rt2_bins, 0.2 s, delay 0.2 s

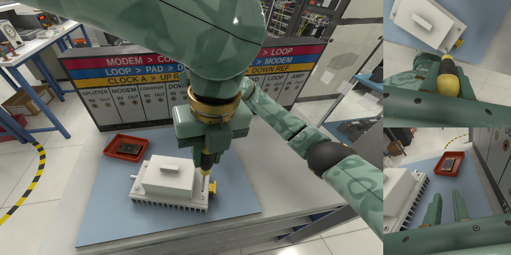R 566 -56 127, -9 88 -46, 100 10 -1, 20. L 334 -61 235, -1 0 -100, 10 -99 0, 29. Base. Head -7 44. Camera 162 -10 493, 71 -9 -70, -12 -99 0

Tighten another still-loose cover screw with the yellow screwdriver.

0 128 128 128 128 128 128 208 127 130 127 130 128 210 255 128 128 128 128 128
